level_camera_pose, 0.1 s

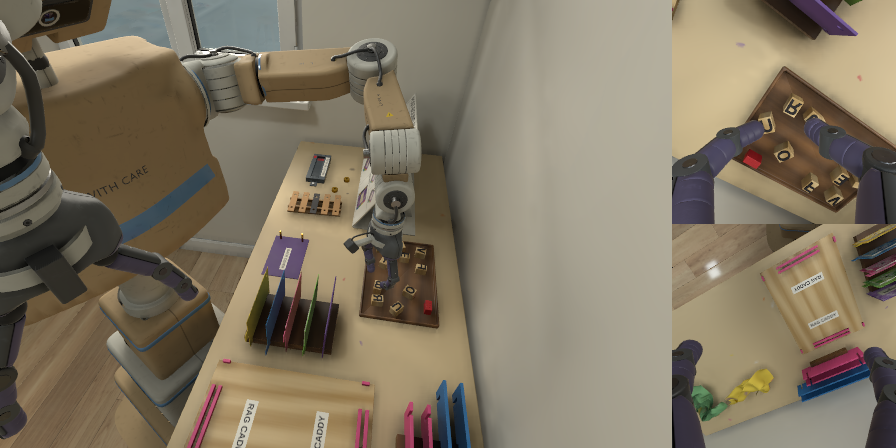R -179 280 147, 0 100 0, 61 0 79, 126, tips 0 -74 146, 0 74 147. L 111 595 481, 0 100 0, -48 0 88, 32, tips 0 24 146, 0 -24 147. Base. Camera 737, 2 68 73, 100 -4 0
R455570287500600500561500579126t500500500i500500500 L528649370500600500452500588032t500500500i500500500 B500500500

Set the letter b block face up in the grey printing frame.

L530653378500600500424500565032
